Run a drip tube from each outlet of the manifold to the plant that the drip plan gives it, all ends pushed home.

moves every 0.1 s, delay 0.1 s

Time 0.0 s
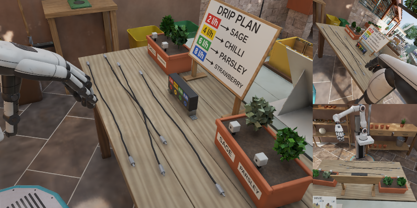C537 R439592367500600501573500569136t521485675i530648677m506649678r482650673l460647646e341503403

hold
Ri499500500m500497500
Ri497500500m500473498r500485502l500497502
Ri494500500m501437479r501441491l502469509
Ri493500499m502423446r502416458l509424494
Rm503444439r503428424l511413455
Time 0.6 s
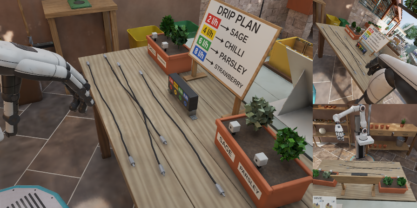C537 R439592367500600501573500569110t521484675i524647677m507585655r483590662l464610655e341503403

Rm502476456r501467433l506445432
R500500501m501495483r501494464l502484451
Rm500498491l501501481
Rm500500493r501500498l501502495
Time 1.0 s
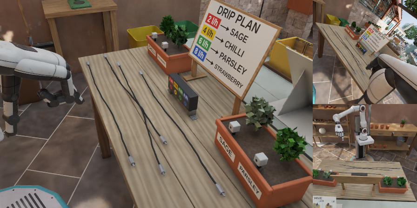C537 R439592367500600501573500569097t521484675i522643678m509562611r485557595l469554590e341503403

Rl500501495 B501503498
Rl500501496 B503510494
B507519488
Rl501500499 B510529482
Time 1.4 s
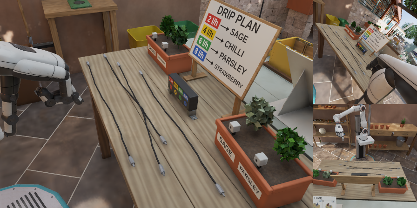C537 R436592368500600501574500567097t521484675i522643678m509562605r486557594l469556585e339503406

R499499502 B514538477
B517546472
B519552468
B520556465
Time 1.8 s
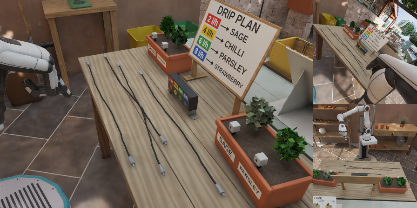C537 R426592378500600501579500561097t521484675i522643678m509562605r486557594l470556585e332503424

B522561462
B524563461
B524563461
B523561462
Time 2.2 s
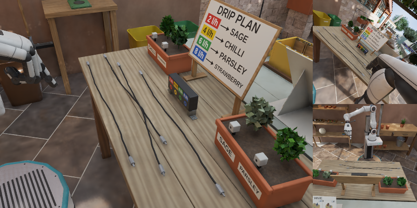C537 R412592393500600501586500552097t521484675i522643678m509562605r486557594l470556585e324503449

B522560462
B520556465
B518551469
B516544473
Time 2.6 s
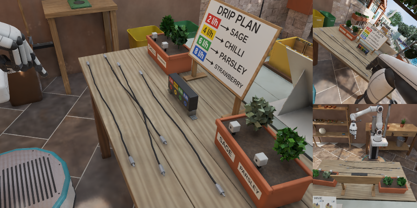C537 R402592406500600501590500543097t521484675i522643678m509562605r486557594l470556585e320503468

B513536478
B510527483
B506518489
B503508494
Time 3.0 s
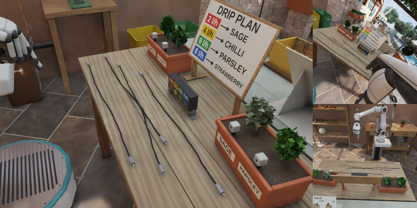C537 R396592416500600500593500537097t521484675i522643678m509562605r486557594l470556585e318503485

hold
hold
hold
hold
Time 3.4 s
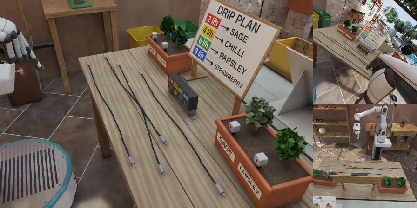C537 R396592416500600501593500537097t521484675i522643678m509562605r486557594l470556585e318503485

R506503510t500501501i499500500
R513508520501500500500t500507501i499495500
R522513532502500501500t500512501i500490500
R529516540502500501500t500514502i500489500
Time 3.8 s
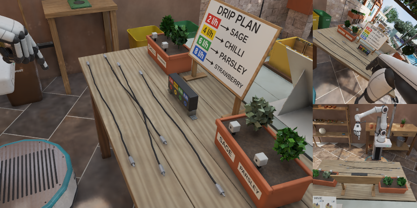C537 R400594421499600502593500537092t521487676i521639679m509562605r486557594l470556585e318502487

R533519547503500501500t500510501i500490500
R535521551503500500500i500489500
R536522552503500499500t500503498i500489500
R536521552503500499500t500508499i500490499
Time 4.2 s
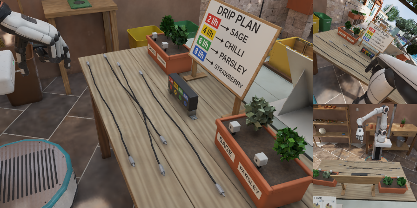C537 R416605444496600506593501537070t522501677i521623678m509562605r486557594l470556585e320502488

R536521552503500499500t500510500i500489498
R536521552503501499500t500511500i500488491
R535522552504501499500t500511500i501487483
R535522552504500499500t500510499i502489481
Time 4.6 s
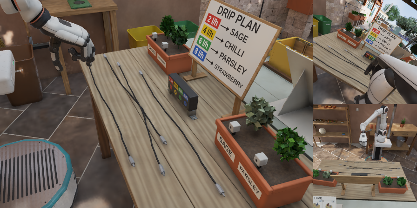C537 R432614467494599511593502537049t522514677i522606669m509562605r486557594l470556585e327503486

R535521550504500499500t500509495i502490488
R536521551504501499500t500510488i502490495
R536521552503501499500t501511480i501491499
R535521551503500499500t501510483
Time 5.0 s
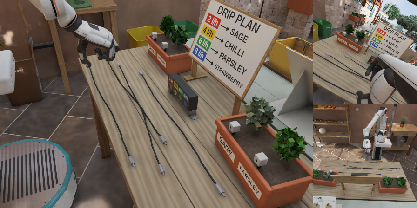C537 R448624489491599515593502537028t522528665i524594657m509562605r486557594l470556585e340506486

R535520551504500499500t501510490
R535521551504501498500t501510497
R535521551504501498500
R534521550504501499500t501505499
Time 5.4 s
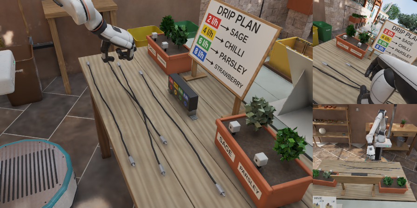C537 R462632508490598518593502537016t524539655i524591656m509562605r486557594l470556585e352511488

R533524547504501499500
R530528543503501499500
R525531536t500499500i500497499r500500499
R521533531502501498500t500505498i501492497m500500497r500501496l500500497
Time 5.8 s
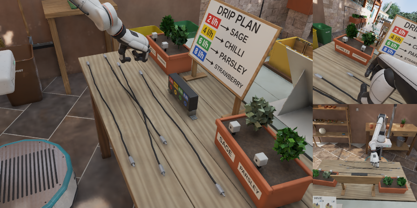C537 R477646529488597522593503537013t524542654i524591656m509562605r486557594l470556585e372523495

R516534524t500498500i500499500m500500501r500501500l500500499
R513534518502500498500t501505499i501495499m500500499r500500499l500500499
R510530514t500499502i499503502m500500502r500500502l501500502
R507523509501501498500t500500501
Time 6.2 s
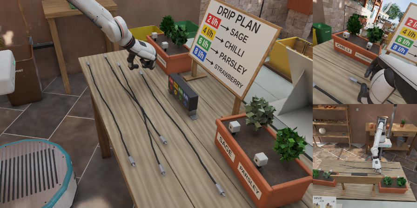C537 R483661538489597524593502538008t525545654i525587656m509561604r486557593l470556584e382534499

R503512505
R501503501
hold
hold
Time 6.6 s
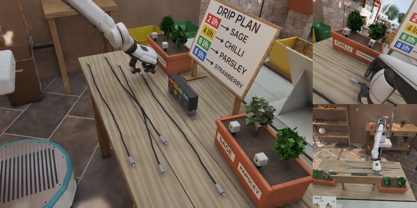C537 R484664539490597524593501537011t524543655i525590657m509561605r486557594l470556585e383536500

hold
hold
hold
R499498499
hold
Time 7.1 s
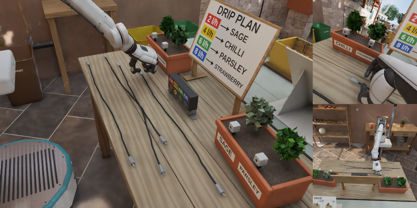C537 R484664539490597524593500537011t524543655i525590657m509561605r486557594l470556585e383536500

hold
hold
R496504505
R493510510500501500500
R491514513500502500500
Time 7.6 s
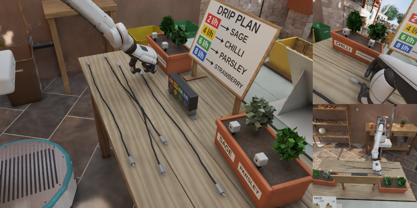C537 R483665540490597524593500537011t524543655i525590657m509561605r486557594l470556585e384536501

R492515513
R494516509500501500500
R497515504
R498509501
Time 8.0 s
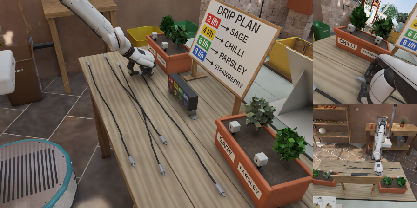C537 R481672545490597524594501535011t524543655i525590657m509561605r486557594l470556585e385539503

Ri500501500
hold
Ri500502501
hold
R499501500t499499502
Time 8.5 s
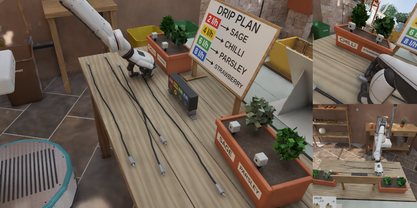C537 R481673545491597524594500534010t525544654i525589656m509561605r486557594l470556585e385539503

R499500500t500502501i500499501
Rt500504501i500496501
R498500500
Rt500504500i500495500
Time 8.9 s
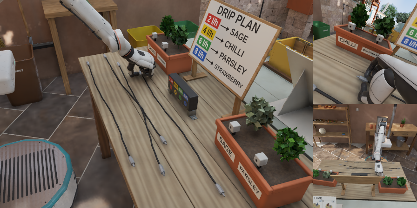C537 R481673545491597524594500534006t525547654i525587657m509561605r486557594l470556585e385539503

Ri500495500
R499500499t500502500i501495500
Rt500502500i501495500
Rt500503500i500500501
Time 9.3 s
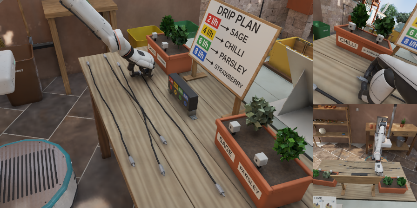C537 R481673545491597524594500534001t525549654i526582657m509561605r486557594l470556585e385539503

Rt500502499i500497499m500501499r500500499l500500499
Rt500506497i501494496m500500496r500500496l500500496
Rt501509495i502490494m500500495l501500496
Rm500500495r500500496l501501496
